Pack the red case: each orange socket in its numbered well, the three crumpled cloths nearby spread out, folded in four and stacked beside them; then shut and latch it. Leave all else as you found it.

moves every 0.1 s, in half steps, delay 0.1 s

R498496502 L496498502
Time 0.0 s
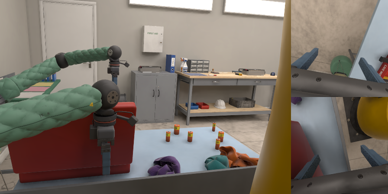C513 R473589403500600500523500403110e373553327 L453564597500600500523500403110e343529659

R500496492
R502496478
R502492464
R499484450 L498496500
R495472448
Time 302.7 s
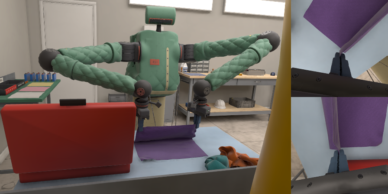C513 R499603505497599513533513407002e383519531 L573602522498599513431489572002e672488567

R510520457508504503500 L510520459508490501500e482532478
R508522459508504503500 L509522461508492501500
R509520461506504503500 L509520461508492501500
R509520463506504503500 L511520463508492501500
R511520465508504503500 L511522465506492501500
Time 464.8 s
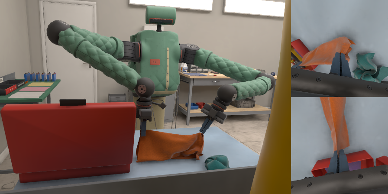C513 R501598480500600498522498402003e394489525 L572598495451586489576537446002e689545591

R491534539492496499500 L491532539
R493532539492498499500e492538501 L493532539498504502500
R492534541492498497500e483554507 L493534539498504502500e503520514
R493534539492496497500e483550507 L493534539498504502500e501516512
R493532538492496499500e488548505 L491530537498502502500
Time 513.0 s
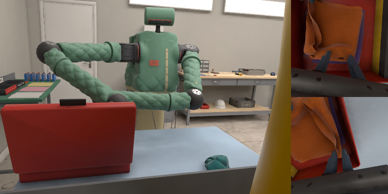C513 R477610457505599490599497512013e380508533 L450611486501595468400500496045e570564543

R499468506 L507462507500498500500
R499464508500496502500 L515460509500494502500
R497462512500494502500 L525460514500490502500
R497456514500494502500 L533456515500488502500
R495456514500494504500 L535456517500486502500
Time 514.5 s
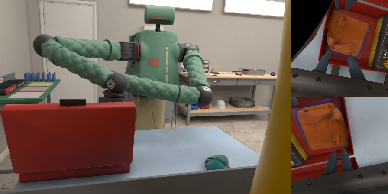C513 R475591462502599490598500521013e374500538 L463591492504595469402497479045e581560541

hold
R502496502500500500487 L512496505502500500500
L527494508506500501500
L549492514512498503500
L569492518516498503500
L582490521520498502500e566494502
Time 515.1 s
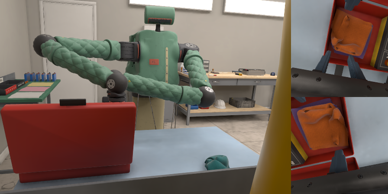C513 R475591462502599490598500521000e374500538 L470590494503597475403497477045e590563543

L590488524522498502500e587452488
L592486524522496502500e591446490
R500498504 L595488520522496502500e587454498
L593490510520496504500e584458503
R497500506 L590494500516496503500e571476510
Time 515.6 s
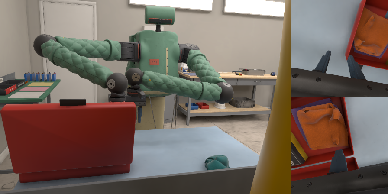C513 R475591462502599490598500521000e374501539 L495588499501600494403499475045e615551542

R497502506 L592498484510496501500
R495502508 L591502472
R495502508 L587504465502498500500
R495504508 L590504464500496500500
R495504508 L590504464
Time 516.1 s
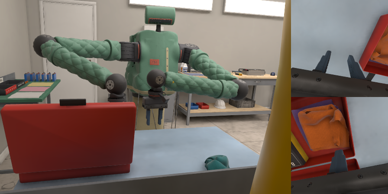C513 R474592463502599490598500521000e373502540 L519589492499600500404499472045e634550548

R495502510 L588504464500498500500
R495502510500498500500 L588504464500496498500e543490518
R495502508 L587504465500496498500e539486515
R493504507 L590504464500496500500
R495504508 L588506462
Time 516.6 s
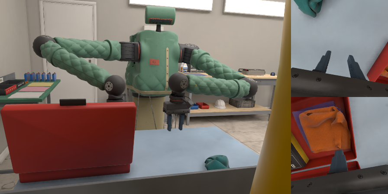C513 R472594465502599490598500522000e371502541 L545591480500600500405500468045e648547554

R495502510 L588504462500498500500
R495502510 L590504462500496500500
R495502508 L587504465498496500500
R495504508 L590504464
R495502510 L588504464500498500500e517492510
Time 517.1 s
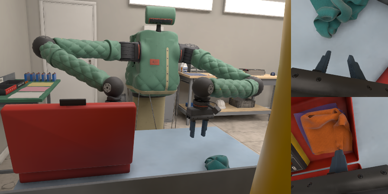C513 R470596466502599490598500521000e370503542 L569593470500600500406500466045e658546561

R495502510 L588504464500496500500e515488507
R495504508 L588504464e512490505
R495504508 L586504463498498500500
R495502508 L581504467498496500500
R497500506 L569504474
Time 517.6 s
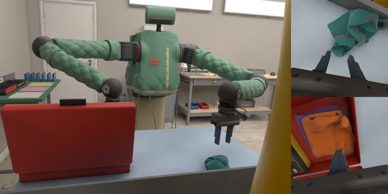C513 R469597468502599490598500522000e368504544 L590595460499600500407499464045e665543564

R497500506 L552502480
L531498489
R500498504 L514496495
hold
L502498502
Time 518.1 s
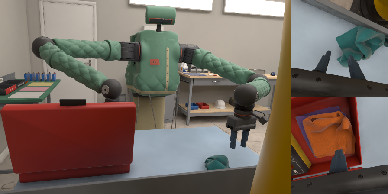C513 R468598468502599490598500521000e368504544 L600596456500600499407499463045e666543565

hold
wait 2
R499502506
R495508510498500500500
R491514513
R488520519498500500500
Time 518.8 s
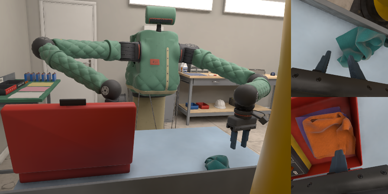C513 R467600469503599489598500521000e367505545 L600596456500600499407499463045e666543565

R488526521496500500500
R486528521496500500500
R486526519496500500500e500510498
R489526515e505508494
R493528511496500500500
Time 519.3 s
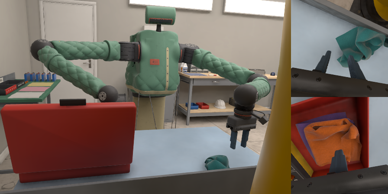C513 R463608474503599486598500521000e364507549 L600596456500600499407500463045e666543565

R497528508
R497526506498500500500
R498526504498500500500
R499524506496500500500
R503522506
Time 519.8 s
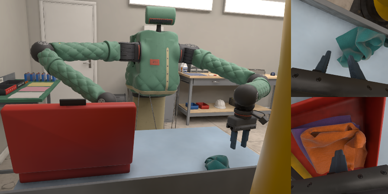C513 R462616475503599484598500521000e363511549 L600596455500600499407499463045e666543565

R508514505
R514508505
R520502506498500498500
R524498506
R524498506e524498474
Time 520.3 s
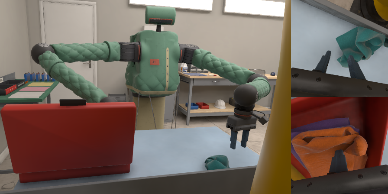C513 R465620476504598483598500521000e365512547 L600596455500600499407499463045e666543565

R524498504500500498500e524498474
R520496498e522504476 Le485496487
R517496493
R515496489 L502494502500498500500
R513500487
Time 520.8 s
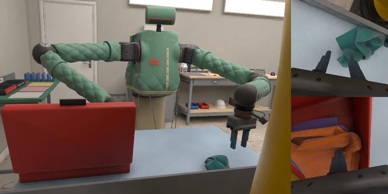C513 R470620475505598483598499521000e369512543 L600595455500600499407500463045e666542565

R514496483500500498500 L500498502500500500500
R511496485
R507496491
R504496498500500500500 L502496504
hold
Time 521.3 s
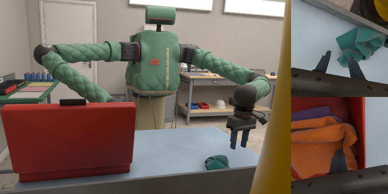C513 R473620471506598483598498521000e371512541 L600596455500600500407500462045e666542565

hold
hold
hold
R505498494
R509498485
R512496481
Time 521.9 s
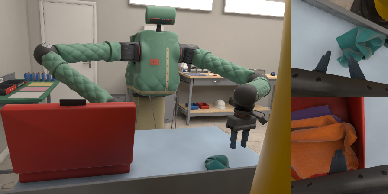C513 R474620470506598483598497521000e372513540 L600596456500600500407500462045e666542565

R512496479498500498500
R510496477
R508498479498500500500
R510498479496500500500
R510496477e530502475
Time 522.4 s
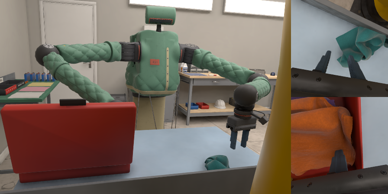C513 R476620463507598482598497521000e376513537 L600596456500600500407500462045e666542565

R510496479
R508492481498500500500
R505486484
R503478492498500500500
R502468500
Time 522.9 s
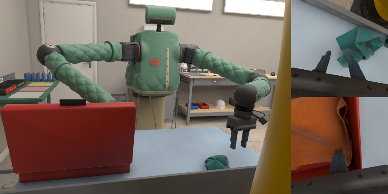C513 R478619457508598481598497521000e378512535 L600596455500600500407500462045e666542565

R499460506500500502500
R497452512502500502500
R492446517504500502500
R492440521504500504500e498478502 Le485502489
R492440523506500505500e498476502
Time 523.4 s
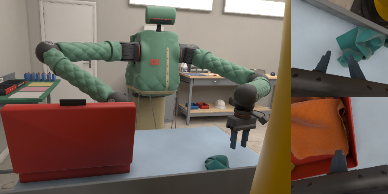C513 R477607460506598482598498521000e375507538 L600596456500600500407500462045e666542565

R490442523506500505500e498480502
R492444521506500505500e500482500 Le483510488
R495456516
R497472512
R499484506
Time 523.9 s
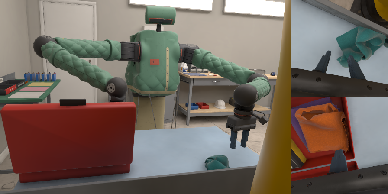C513 R474594465503599486598500521000e371502541 L600596456500600500407500462045e666542565

hold
hold
hold
L502504502
L504512500500502500500
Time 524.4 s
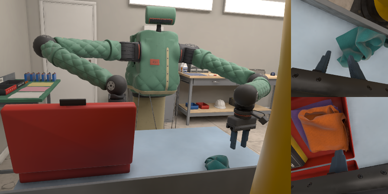C513 R474593465503599486598500521000e371502541 L600596455500600500407500462045e666543565

L506526497500504500500
L507536495500504500500
L507550493500504500500
L509556491500506500500
L509552493500506500500
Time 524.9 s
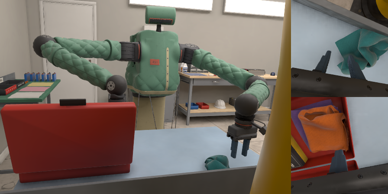C513 R474593465503599486598500521000e371502541 L602610453500600500406500467045e663548565

L508542495500504500500e477516490
L506526497
L504514498498502500500
L502506502
hold
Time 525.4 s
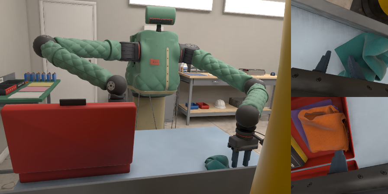C513 R474593465503599486598500521000e371502541 L603616452500600500405500469045e662550565

hold
L500502502
L500508502
L502518502
L502526502
L500528502
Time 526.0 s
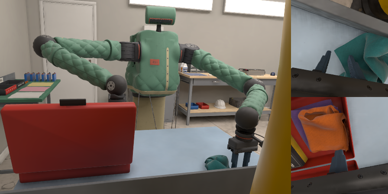C513 R474593465503599486598500521000e371502541 L603619452500600500405500469045e661552565

L500526502
L502518502
L502512504
hold
hold
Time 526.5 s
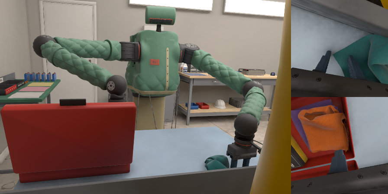C513 R474593465503599486598500521000e371502541 L603624452500600500405500469045e660554565

R502496502
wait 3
L502504502500500500460
L502504502500500500460
L502504504500500500460
L504504504500500498490
